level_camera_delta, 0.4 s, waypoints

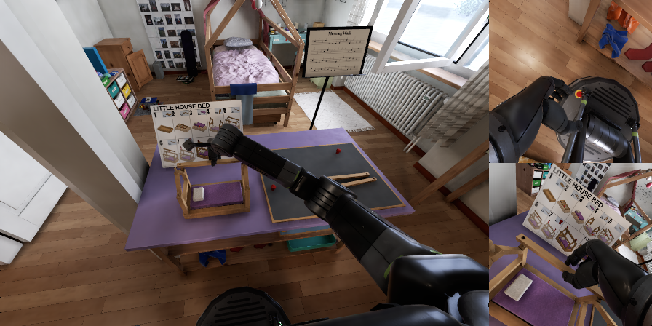R -119 490 476, -17 99 2, -26 -7 96, 16, tips 16 35 124, 21 62 128, 5 70 124, -12 58 121, -28 73 109. L -265 927 -43, 76 65 4, 62 -71 -34, 60, tips 15 -9 124, 21 -84 126, 4 -84 125, -12 -85 122, -28 -87 109. Base. Head -8 46. Camera 1437, 0 73 69, 100 0 0

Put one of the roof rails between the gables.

R500508500500500500485t501516495i499490497m500501500r500496498l500500500 L500500500500500500501t500500500i500500500m500500500r500500500 B500500500
